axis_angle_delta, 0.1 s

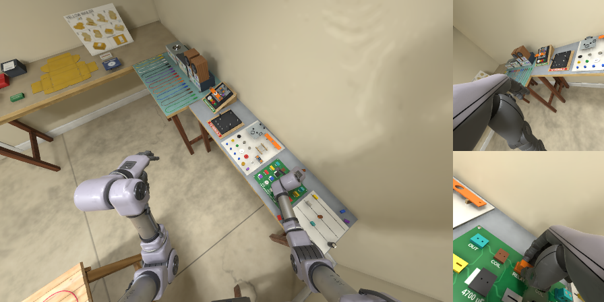R 447 -417 37, 5 -4 -100, 51 -86 6, 6, tips 14 37 123, 21 58 126, 5 58 125, -12 43 55, -28 40 51. L 427 265 374, 7 6 -100, -99 15 -5, 96, tips 15 12 123, 26 -105 124, 5 -106 125, -16 -106 122, -40 -102 103. Base. Head -6 64. Camera 221 -6 929, 43 -4 -90, -10 -100 0

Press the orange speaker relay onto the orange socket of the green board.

right position: 0.1 0.0 0.3; rotation: 0.17 -0.52 0.84 0.1; gripper: 0.0; thumb: 0.0 -0.1 0.0; index: 0.0 -0.1 0.0; middle: 0.0 -0.1 0.0; ring: 0.0 0.0 0.0; little: 0.0 0.0 0.0
left position: 0.0 0.0 0.0; thumb: 0.0 0.0 0.0; little: 0.0 0.0 0.0
base: 0.0 0.0 0.0
